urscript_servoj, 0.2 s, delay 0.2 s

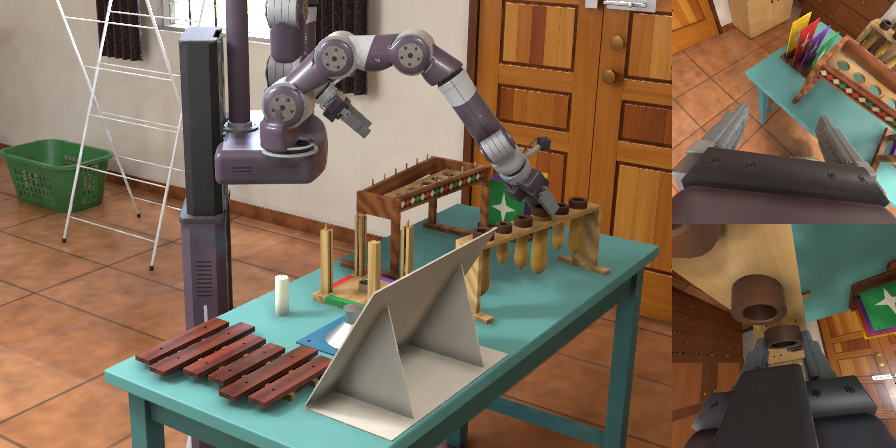R joints 14 46 28 70 84 30 59, 642 -220 199, 58 37 -73, -54 84 0, 49. L joints 74 -5 53 138 103 50 -4, 267 297 259, 75 -10 -65, -9 -99 4, 94. Torso joints 773. Base. Camera 72 -2467 926, 4 95 -32, 100 -4 0
servoj([0.2468, 0.8011, 0.4809, 1.2226, 1.4701, 0.5253, 1.0323]) # right
rq_move(123) # right
servoj([1.2932, -0.0948, 0.9179, 2.4088, 1.7944, 0.8803, -0.0626]) # left
rq_move(0) # left
set_torso([0.773])
set_base([0.000, 0.000, 0.0000])

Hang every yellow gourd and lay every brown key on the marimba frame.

servoj([0.2469, 0.6770, 0.3506, 1.3447, 1.2503, 0.5546, 1.2877]) # right
rq_move(147) # right
servoj([1.2906, -0.0955, 0.9175, 2.4090, 1.7962, 0.8803, -0.0614]) # left
set_base([0.000, 0.000, 0.0001])
